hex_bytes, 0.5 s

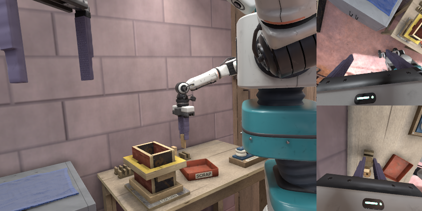R 119 311 1101, 0 100 0, 53 0 -85, 28. L -166 -19 359, 0 100 0, 38 0 93, 128. Base. Camera 431, -1 12 99, 100 6 0

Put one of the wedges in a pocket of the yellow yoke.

500A8354C80C7C2801FF9800800800800800800000800800800
